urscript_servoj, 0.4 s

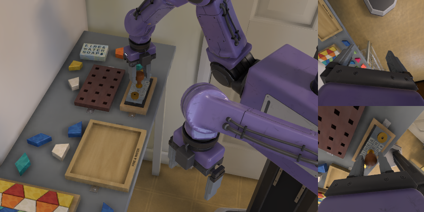R joints 160 7 -76 133 41 -46 -164, 154 -541 95, 0 0 -100, -98 21 1, 42. L joints 132 5 76 82 99 108 -143, 419 -68 279, 0 0 -100, 0 100 0, 94. Torso joints 728. Camera 821 213 973, -50 -49 -71, -73 68 5
servoj([2.7858, 0.1243, -1.3241, 2.3145, 0.7130, -0.7996, -2.8700]) # right
rq_move(141) # right
servoj([2.3110, 0.0858, 1.3333, 1.4265, 1.7195, 1.8824, -2.5006]) # left
rq_move(0) # left
set_torso([0.728])

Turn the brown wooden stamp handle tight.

servoj([2.7859, 0.1215, -1.3248, 2.3142, 0.7129, -0.8033, -2.8677]) # right
rq_move(182) # right
servoj([2.3114, 0.0870, 1.3335, 1.4280, 1.7195, 1.8821, -2.5001]) # left
